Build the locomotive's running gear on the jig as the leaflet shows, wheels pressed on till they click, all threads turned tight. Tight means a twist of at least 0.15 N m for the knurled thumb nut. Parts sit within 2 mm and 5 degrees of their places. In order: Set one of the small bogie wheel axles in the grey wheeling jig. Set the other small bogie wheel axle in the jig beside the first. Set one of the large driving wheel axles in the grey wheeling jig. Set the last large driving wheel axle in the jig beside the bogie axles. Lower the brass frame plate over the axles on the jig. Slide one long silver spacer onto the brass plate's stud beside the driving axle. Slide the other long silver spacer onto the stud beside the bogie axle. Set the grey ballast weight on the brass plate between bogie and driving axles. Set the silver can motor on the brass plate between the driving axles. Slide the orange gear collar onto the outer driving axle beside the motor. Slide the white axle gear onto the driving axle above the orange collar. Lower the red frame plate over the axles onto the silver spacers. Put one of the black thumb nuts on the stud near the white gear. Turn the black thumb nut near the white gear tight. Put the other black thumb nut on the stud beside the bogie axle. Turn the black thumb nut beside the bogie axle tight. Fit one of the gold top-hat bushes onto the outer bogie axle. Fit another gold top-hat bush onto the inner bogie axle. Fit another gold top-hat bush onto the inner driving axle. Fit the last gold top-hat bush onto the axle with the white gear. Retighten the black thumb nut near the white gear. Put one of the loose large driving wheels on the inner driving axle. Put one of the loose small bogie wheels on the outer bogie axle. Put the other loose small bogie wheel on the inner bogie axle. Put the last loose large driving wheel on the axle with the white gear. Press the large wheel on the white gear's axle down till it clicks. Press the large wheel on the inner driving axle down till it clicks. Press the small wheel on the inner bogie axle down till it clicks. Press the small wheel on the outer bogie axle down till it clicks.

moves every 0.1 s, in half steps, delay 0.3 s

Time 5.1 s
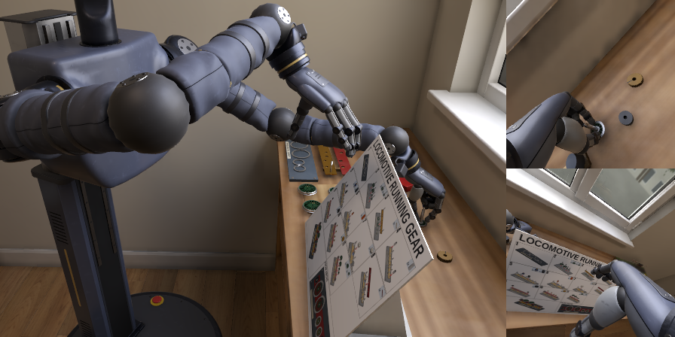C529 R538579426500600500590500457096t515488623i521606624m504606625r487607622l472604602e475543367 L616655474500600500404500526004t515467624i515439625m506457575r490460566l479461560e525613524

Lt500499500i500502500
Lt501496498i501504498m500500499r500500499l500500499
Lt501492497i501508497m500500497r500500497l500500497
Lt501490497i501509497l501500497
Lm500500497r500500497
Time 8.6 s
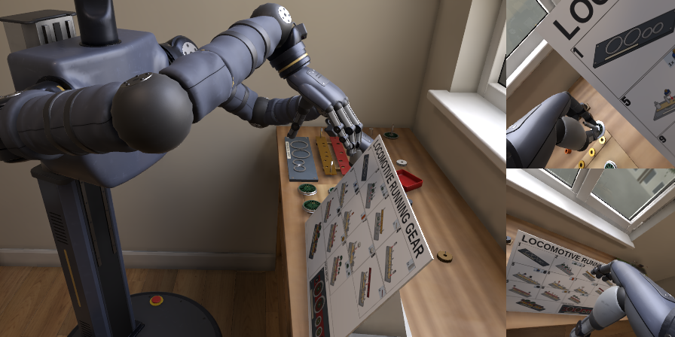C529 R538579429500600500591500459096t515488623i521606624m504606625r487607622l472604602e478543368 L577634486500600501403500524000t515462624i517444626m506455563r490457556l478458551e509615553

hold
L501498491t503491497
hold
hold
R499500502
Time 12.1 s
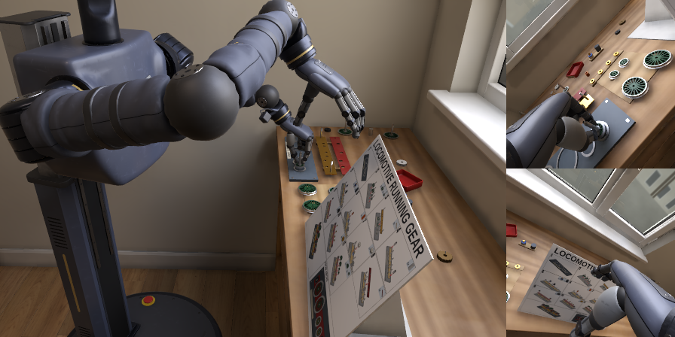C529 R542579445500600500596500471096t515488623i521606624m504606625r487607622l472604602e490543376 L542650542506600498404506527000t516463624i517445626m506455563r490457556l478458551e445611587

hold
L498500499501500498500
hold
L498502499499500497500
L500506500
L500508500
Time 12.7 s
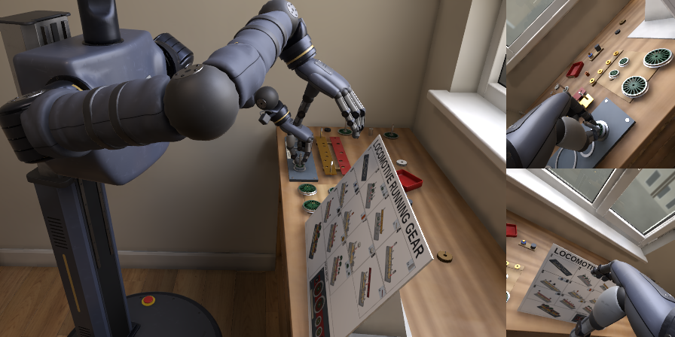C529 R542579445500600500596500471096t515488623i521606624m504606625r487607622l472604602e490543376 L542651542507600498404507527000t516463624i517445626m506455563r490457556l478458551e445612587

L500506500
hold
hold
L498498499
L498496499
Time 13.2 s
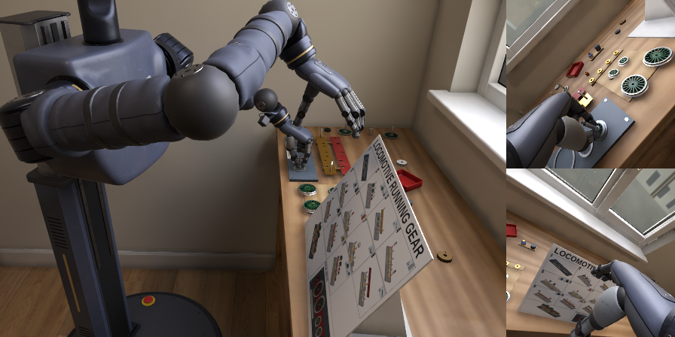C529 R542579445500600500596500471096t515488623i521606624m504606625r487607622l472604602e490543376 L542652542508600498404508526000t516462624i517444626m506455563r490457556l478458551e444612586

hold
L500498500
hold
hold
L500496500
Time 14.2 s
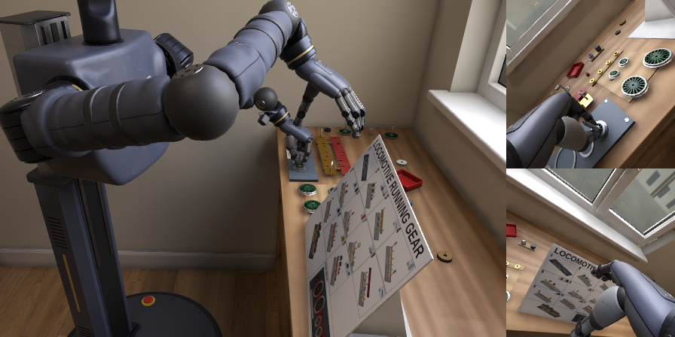C529 R542579444500600500596500471096t515488623i521606624m504606625r487607622l472604602e490543376 L542651542508600498404508527000t516462624i517445626m506455563r490457556l478458551e444612586

Lt502492498i501510496
hold
L500502500
L500506500
L500508500
L500506500
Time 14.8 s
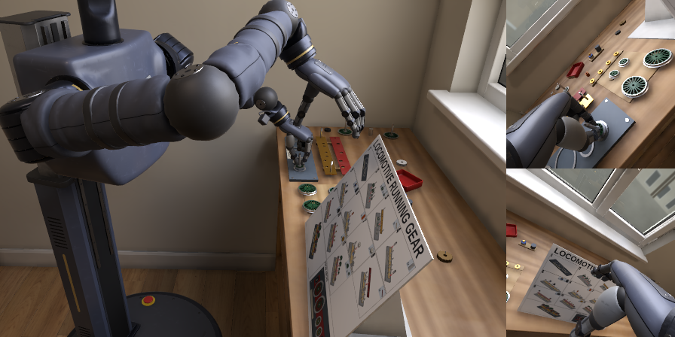C529 R542579445500600500596500471096t515488623i521606624m504606625r487607622l472604602e490543376 L542651542508600498404508527000t516463624i517446625m506455563r490457556l478458551e444612586

L500504500
L500502500
hold
hold
Lt500495499i500504499
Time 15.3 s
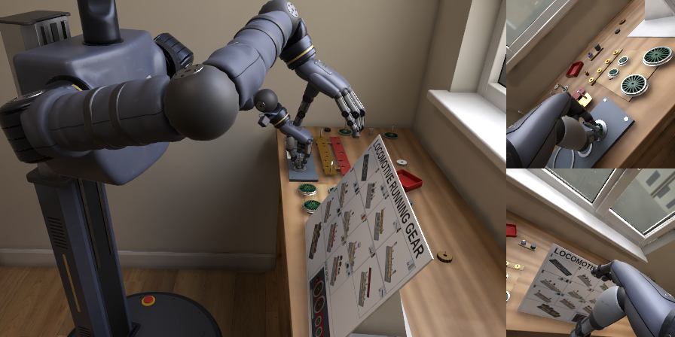C529 R542579444500600500596500471096t515488623i521606624m504606625r487607622l472604602e490543376 L542653542508600498404508527000t516463624i517445625m506455563r490457556l478458551e444612586

Lt499500500i500501500
Lt500502500i500499500
Lt500503500i500498500
Lt501504500i500496500
Lt500505500i499493500m500500502r500501502l500501501
Lm500503504r500504504l500501503
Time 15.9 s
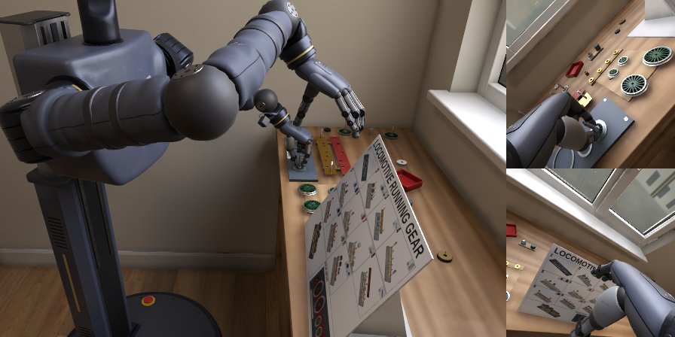C529 R542579444500600500596500471096t515488623i521606624m504606625r487607622l472604602e490543376 L542653542508600498404508527000t516464624i516444626m506455563r490457556l478458551e444612586

Lt499503500m500501507r500501505
Lm500500504r500501503l501501506
Lm500500503r500499504
Lm500500502l500500503
Lm500500502r500500503l500500502
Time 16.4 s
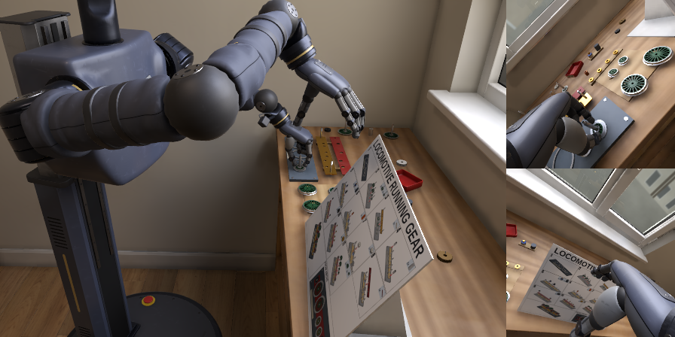C529 R542579444500600500596500471096t515488623i521606624m504606625r487607622l472604602e490543376 L542653542508600498404508527008t516470624i515436625m506458567r490459560l478460554e444612586

Lm500500502r500500502
Lm500500502
Lm500500502r500501501
L500492500t500501500i500499500m500500502r500501501
L500478500m500499502
L500456500
L498430499
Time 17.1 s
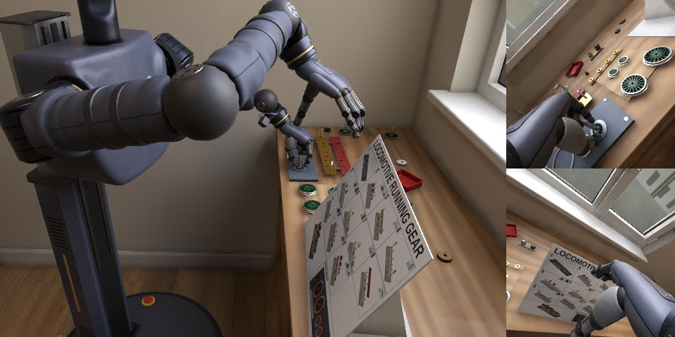C529 R542579445500600500596500471096t515488623i521606624m504606625r487607622l472604602e490543376 L542653542508600498404508527009t515471624i515436626m507457572r490459565l478460559e444612586

L518426501502494501500
L549446504501482503500
L578470507498472503500
L594488510500470504500
L599498510500470504500
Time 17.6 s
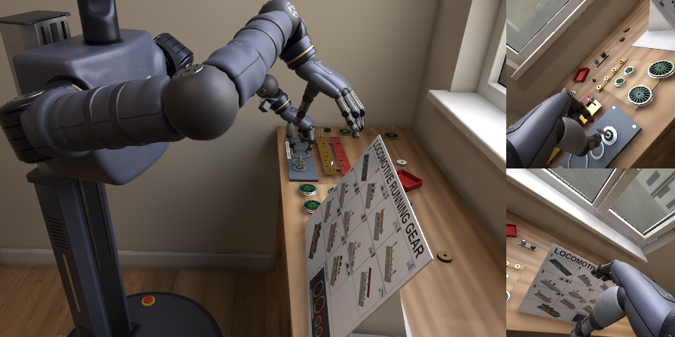C529 R542579445500600500596500471096t515488623i521606624m504606625r487607622l472604602e490543376 L544640542508600499403508525011t515472624i515435626m507457574r490460566l478460559e448609589

L596502511501470503500
L594506510499472502500
L596508511499472502500
L600508508499470502500
L601508507501470503500
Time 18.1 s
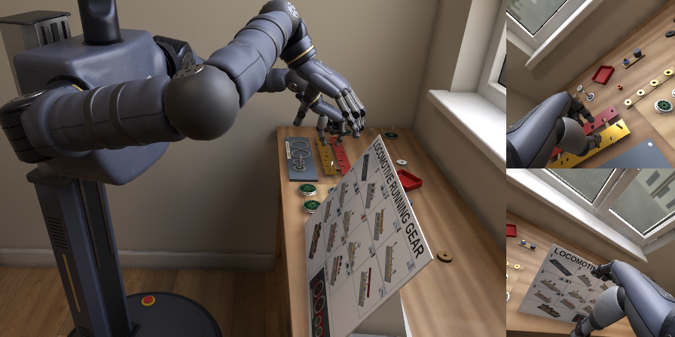C529 R542579445500600500596500471096t515488623i521606624m504606625r487607622l472604602e490543376 L568636545504600500400504498011t515472624i515435626m507456574r490460566l478460559e475602588

L597510505501472503500
L591512503502474501500
L575516503502478501500
L548520501500484500500
L524520498500490500500
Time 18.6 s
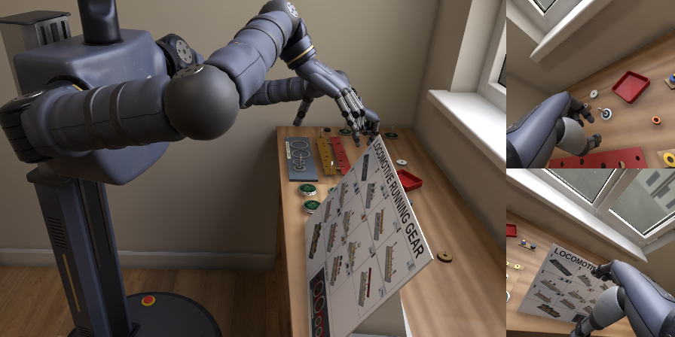C529 R543579445500600500596500471096t515488623i521606624m504606625r487607622l472604602e490543376 L594638548501600500404500470011t515472624i515435626m507456574r490460566l478460559e498608571

hold
L501504498
hold
hold
hold
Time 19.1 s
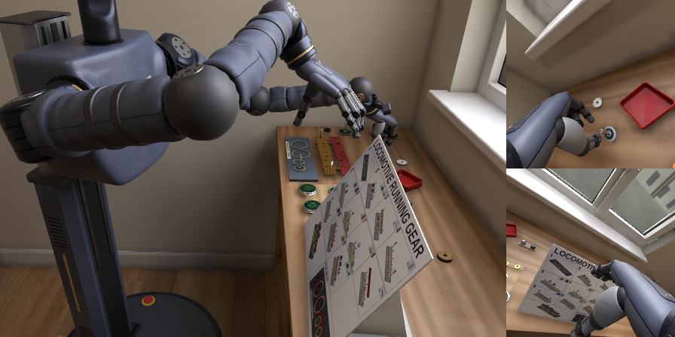C529 R542579445500600500596500471096t515488623i521606624m504606625r487607622l472604602e490543376 L606641549499600500409499458011t515472624i515435626m507456574r490460566l478460559e507609560

L498512499
L498526499
L498544499
L500556500
L499550502
L499534502
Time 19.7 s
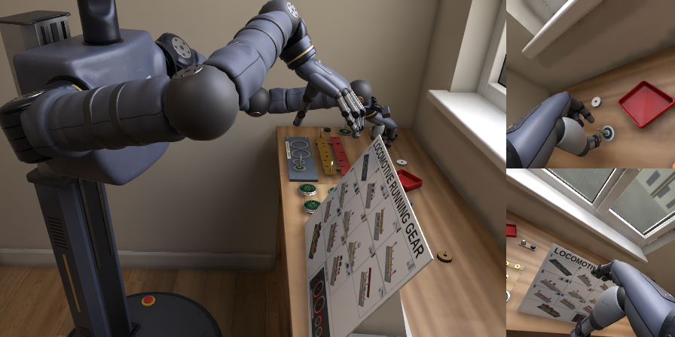C529 R542579444500600500596500471096t515488623i521606624m504606625r487607622l472604602e490543376 L606644549500600500409500458011t515472624i515435626m507456574r490460566l478460559e507610560

L500516500
hold
hold
Lt500495500i500505500
hold
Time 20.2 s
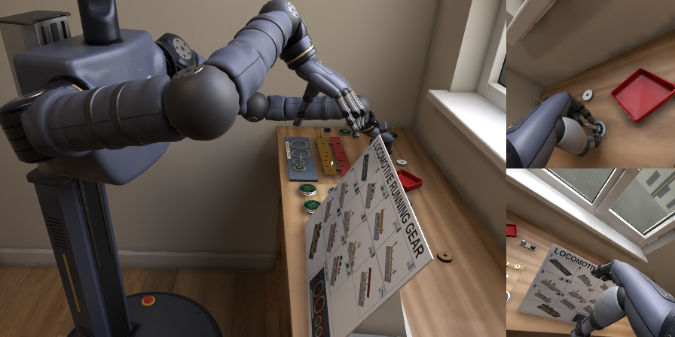C529 R542579445500600500596500471096t515488623i521606624m504606625r487607622l472604602e490543376 L606655549500600500409500458011t515472624i515435626m507456574r490460566l478460559e505613558

Lt500495500i501506500
Lt500495500i501506500
Lt500495500i501506500
Lt499495500i500506500
Lt500499499i500504499
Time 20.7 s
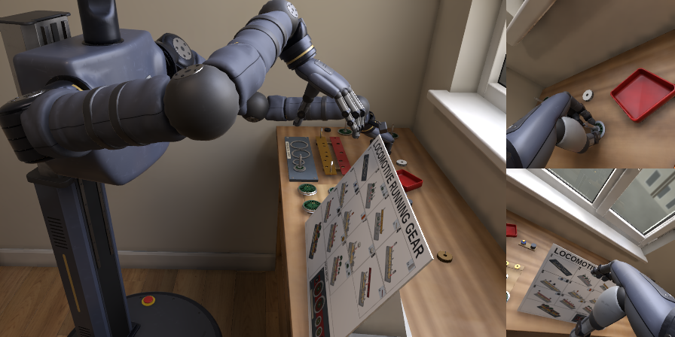C529 R542579444500600500596500471096t515488623i521606624m504606625r487607622l472604602e490543376 L606655549500600500409500458003t515466625i516441626m507456574r490460566l478460559e505613558

Lt501495498i501506497m500500499
Lt501490497i502510496m500500497r500500497l501500498
Lt501489496
Lm500500497r500500497l501500497
Lt501490497i501510496m500500497r500500497
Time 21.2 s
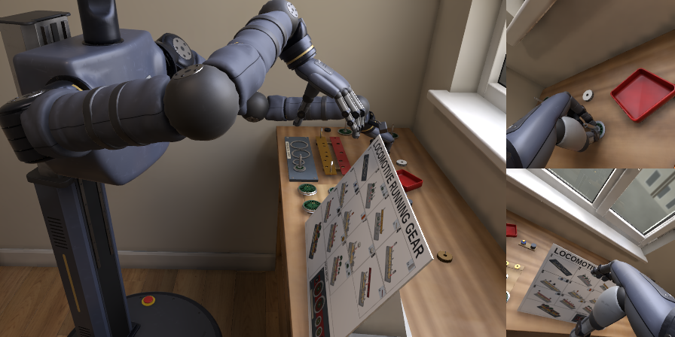C529 R542579444500600500596500471096t515488623i521606624m504606625r487607622l472604602e490543376 L606655549500600500409500458000t515464624i516445625m507456574r490460566l478460559e505613558

Lm500500497l501500498
Lm500500497r500500497l500500498
hold
L498498499m500500497r500499497l500500498
L498492499
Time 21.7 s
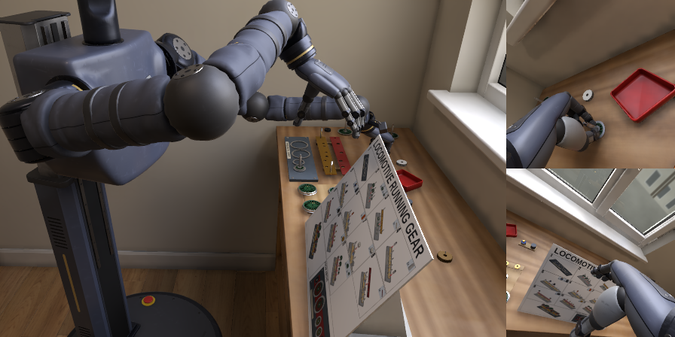C529 R542579445500600500596500471096t515488623i521606624m504606625r487607622l472604602e490543376 L606655549500600500409500458000t515463624i516445625m507456569r490460561l479460555e505613558

L500484500m500500497r500499498l500499498
L500474500
L498462499
L488442500501506498500m500499498r499499499l500499499
L476426502499514497500
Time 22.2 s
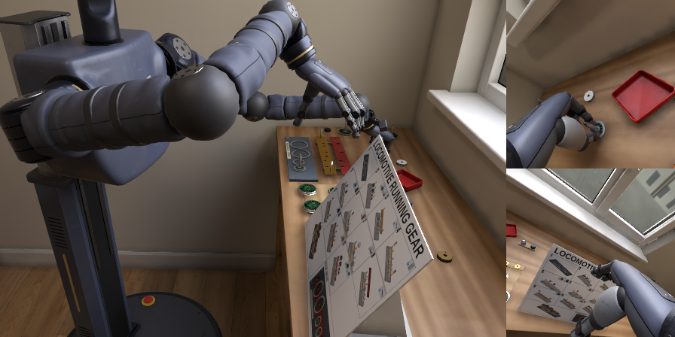C529 R542579445500600500596500471096t515488623i521606624m504606625r487607622l472604602e490543376 L606653549500600500409500458000t515463624i516445625m507456564r490459557l478460552e505613559

L446436505499516497500
L420456506500516500500r500498499
L408476506500518500500e429482576
L404486505500518500500
L401492506500516500500
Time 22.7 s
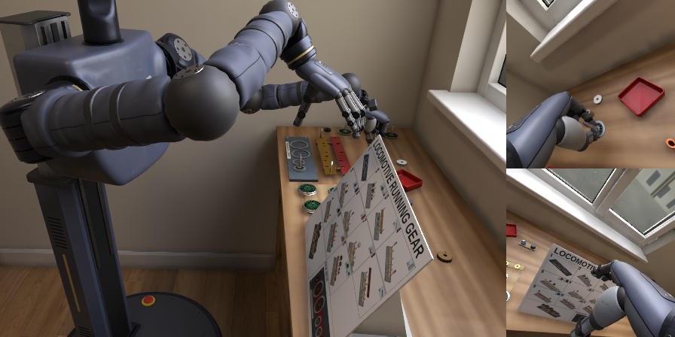C529 R543579444500600500596500471096t515488623i521606624m504606625r487607622l472604602e490543376 L597638549502600500406502467000t515463624i516445625m507455562r490458556l478458551e501609567

L402494504498516499500
L403494503498518499500e413492541
L402494504500518500500e409520520
L401498506500516500500
L403502507500516500500
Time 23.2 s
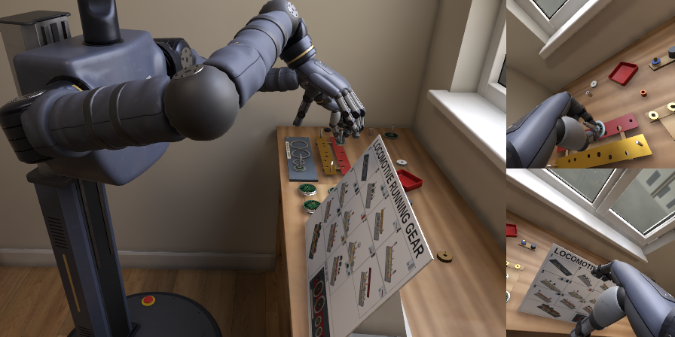C529 R542579445500600500596500471096t515488623i521606624m504606625r487607622l472604602e490543376 L571634551504600500402504482000t515463624i516445625m507455562r490457556l478458551e480602587

L409516508500516500500
L423534508500514500500
L455556506500508500500
L485566502
L499558502501500503500
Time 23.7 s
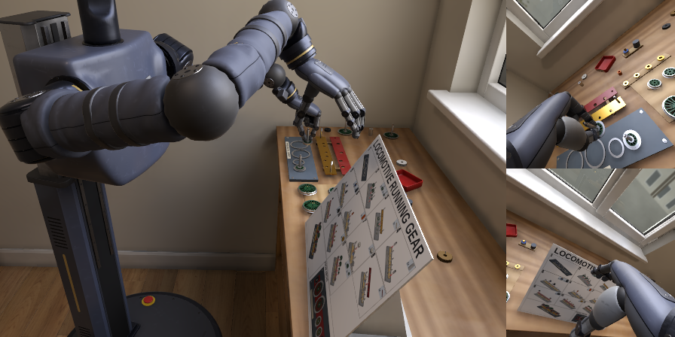C529 R542579444500600500596500471096t515488623i521606624m504606625r487607622l472604602e490543376 L546636552505600500400505498000t515463624i516445625m507455562r490457556l478458551e453609588

L502538501
L500518500
hold
L500500500
hold
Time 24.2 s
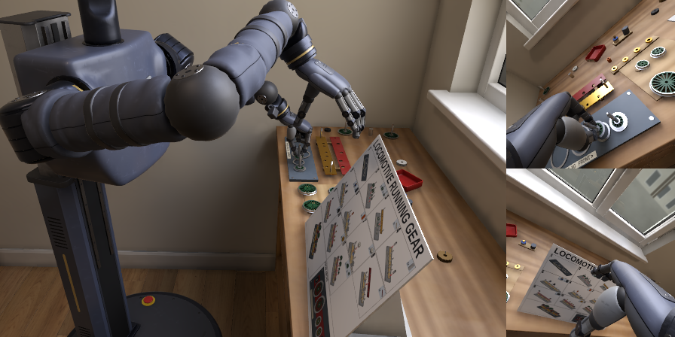C529 R543579445500600500596500471096t515488623i521606624m504606625r487607622l472604602e490543376 L542649552504600500400504500000t515463624i516445625m507455562r490457556l478458551e443615584

hold
L500504500
L500508500
L500510500
L500510500
hold
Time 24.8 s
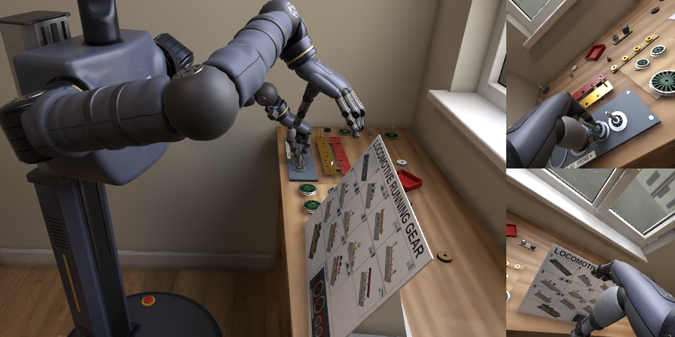C529 R542579445500600500596500471096t515488623i521606624m504606625r487607622l472604602e490543376 L542650552504600500400504500000t515463624i516445625m507455562r490457556l478458551e443615584

hold
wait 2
L500500500
L500504500
L498508499
L500506500
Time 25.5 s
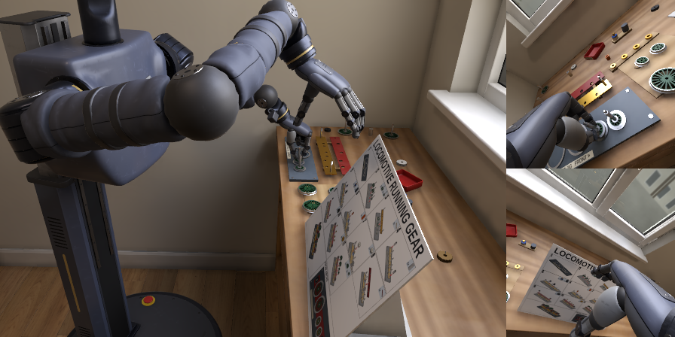C529 R542579445500600500596500471096t515488623i521606624m504606625r487607622l472604602e490543376 L542652552504600500400504500000t515463624i516445625m507455562r490457556l478458551e442616584

L499504502
hold
hold
L498500499500500500500t504493498i501507498
L498502496t503496499i501506498
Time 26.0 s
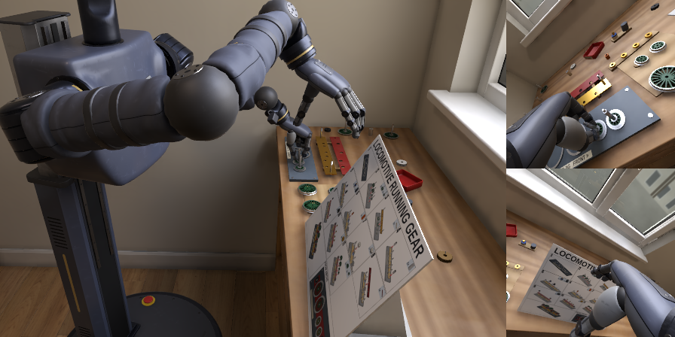C529 R542579445500600500596500471096t515488623i521606624m504606625r487607622l472604602e490543376 L542653553504600500400504500000t515463624i516445625m507455562r490457556l478458551e442616583

hold
Li501507497
hold
hold
hold
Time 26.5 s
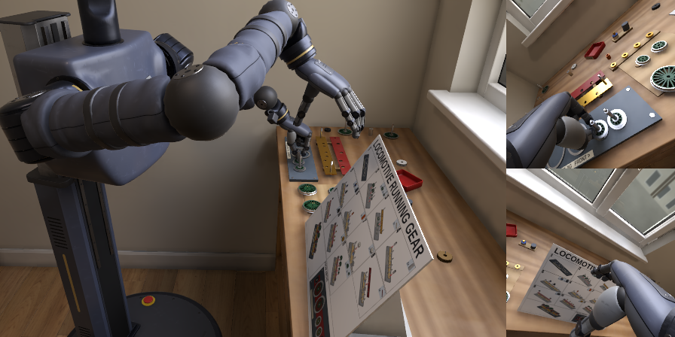C529 R542579445500600500596500471096t515488623i521606624m504606625r487607622l472604602e490543376 L543653553505600500400505500000t513458623i517449625m507455562r490457556l478458551e442616583

hold
L500500500500500500500t502500501i499496501m499501512r500503511l501503509
hold
Lt502499501
Lt502499499i500503499m500500502r500500501l500499501
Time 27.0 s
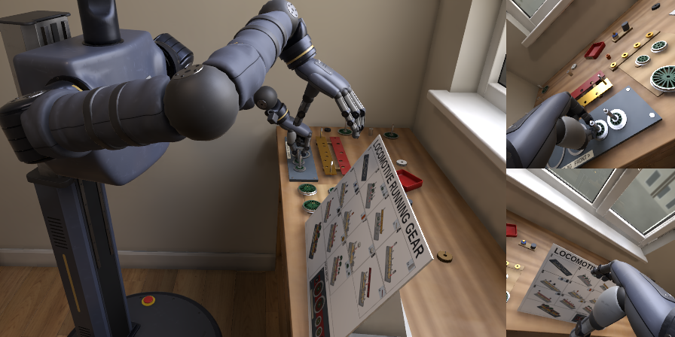C529 R542579445500600500596500471096t515488623i521606624m504606625r487607622l472604602e490543376 L543653553505600500400505500000t512458623i517449624m507455562r490457556l478458551e442616583

Lt503495498i501507498m500500498r500500498l500500499
Lt503498499i501504499m500500499l500500498
Lt502506500i500496500r500500501l501500500
Lt502512501i499489500m500500502
Lt501512501i498489500l500500501
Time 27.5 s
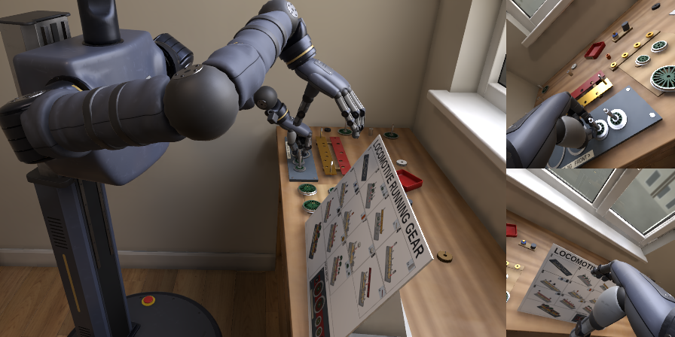C529 R542579445500600500596500471096t515488623i521606624m504606625r487607622l472604602e490543376 L543653553505600500400505500000t513458623i516447625m506456573r490460565l478461559e442616583

Lt500509501
Lt500503501i499497501
Lt500501500
hold
hold
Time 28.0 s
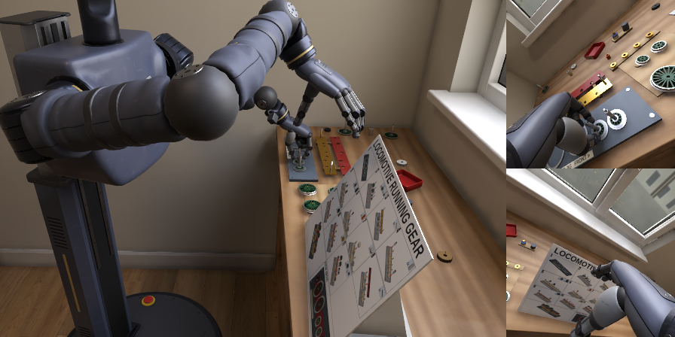C529 R542579444500600500596500471096t515488623i521606624m504606625r487607622l472604602e490543376 L543653553505600500400505500008t515470624i515437625m506456574r490460566l478461559e442616583

hold
R493494489
R488488474
R478480452
R469474435
R462468426
R461466421
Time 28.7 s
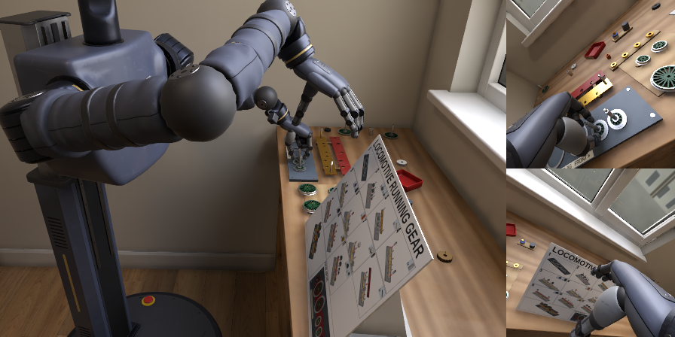C529 R541577442500600500596500471096t515488623i521606624m504606625r487607622l472604602e488543374 L543653553505600500400505500010t515471624i515436626m506456574r490460566l478461559e442616583

R459466420
R459468420
R462466419
R462466419
R463468425
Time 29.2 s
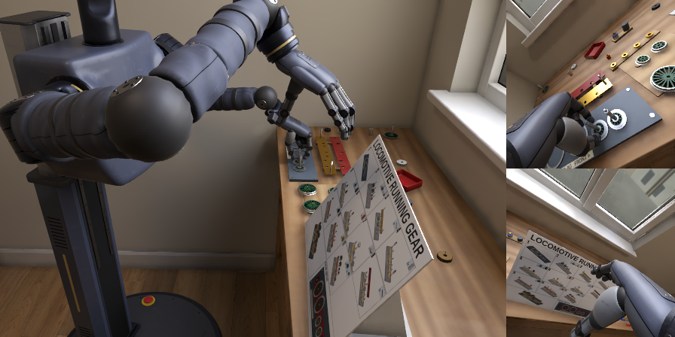C529 R531569422501600500596500471096t515488623i521606624m504606625r487607622l472604602e476541357 L543653553505600500400505500010t515471624i515436626m506456574r490460566l478461559e442616583

R466472433
R475478448
R484486467
R493494484 L500500500
hold
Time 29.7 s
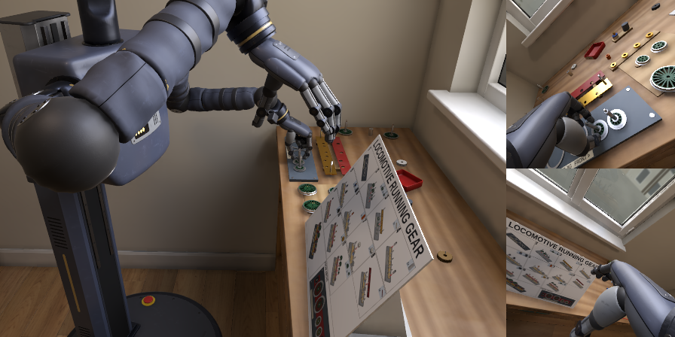C529 R521561401500600501596500471096t515488623i521606624m504606625r487607622l472604602e460543343 L543653553505600500400505500010t515471624i515436626m506456574r490460566l478461559e442616583

hold
hold
hold
R500500504502500501500
R499504509506500501500
R500508512512502503500
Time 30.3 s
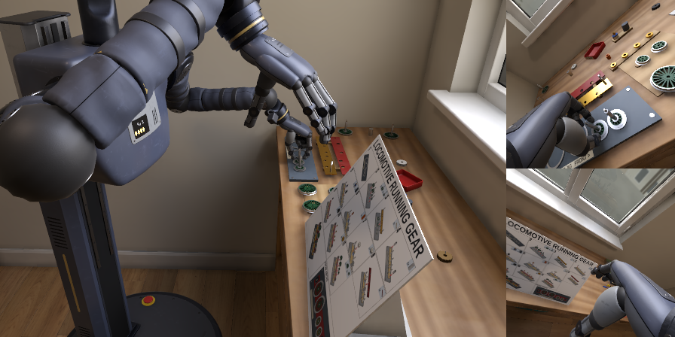C529 R519559397500600500596500471096t515488623i521606624m504606625r487607622l472604602e456543340 L543653553505600500400505500010t515471624i515436626m506456574r490460566l478461559e442616583

R500510516519504504500
R498510522523504504500
R497512528526504506500
R497512533532506510500
R496512537538508511500
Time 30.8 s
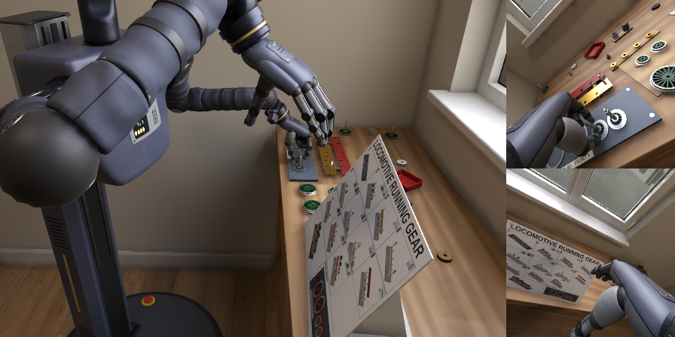C529 R519561400498599511595505470096t515488623i521606624m504606625r487607622l472604602e456545340 L542653553505600500400505500010t515471624i515436626m506456574r490460566l478461559e442616583

R494510541543510514500
R492508544548512517500
R490502548553514520500
R489496549555516526500
R489490549559518530500
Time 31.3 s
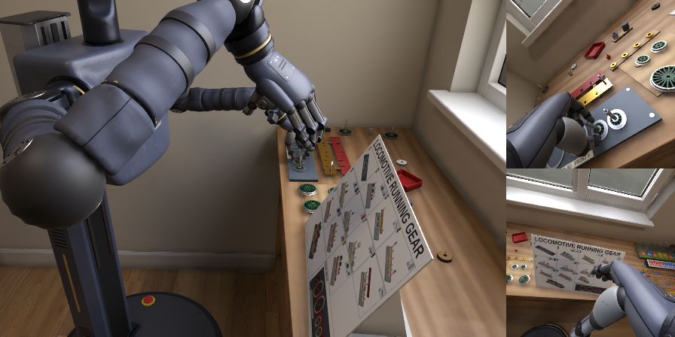C529 R517563412490589544591526468096t515488623i521606624m504606625r487607622l472604602e458550339 L543653553505600500400505500010t515471624i515436626m506456574r490460566l478461559e442616583

R490482548563520535500
R493472540566522542500
R494464534569524548500
R498458527570526554500
R505450515574526560500e490550494
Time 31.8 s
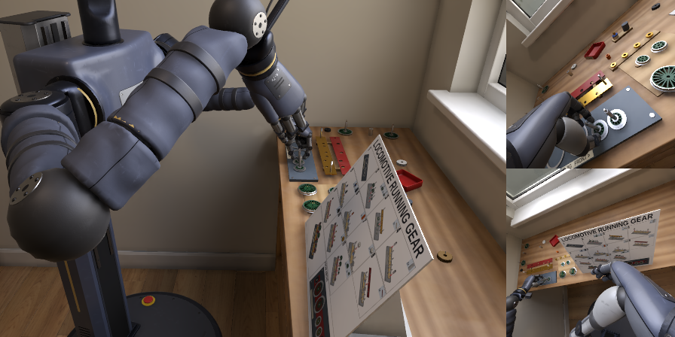C529 R514559427482547586573565480096t515488623i521606624m504606625r487607622l472604602e458559338 L543653553505600500400505500010t515471624i515436626m506456574r490460566l478461559e442616583

R511444502576526568500e489554496
R519442488576524576500e486552496
R525442473577520581500e483548497
R531444460576516583500e484552500
R532444454575512582500e486548501
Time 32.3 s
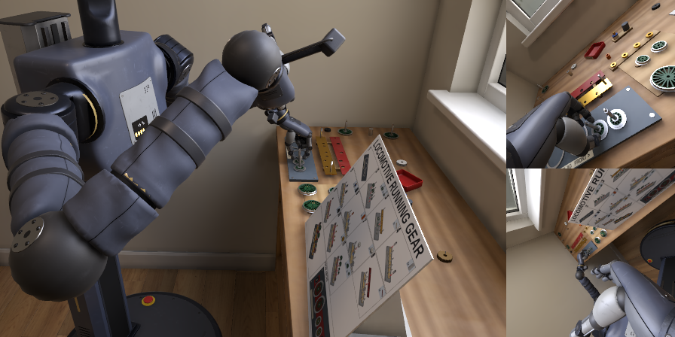C529 R516542431501474597524594525096t515488623i521606624m504606625r487607622l472604602e455572336 L543652553505600500400505500010t515471624i515436626m506456574r490460566l478461559e442617583

R531446451574508579500e489540503
R531450448572502578500e490544506
R528456442573496576500e490544508
R527464435577490578500e489542507
R527472428579484578500e489540507
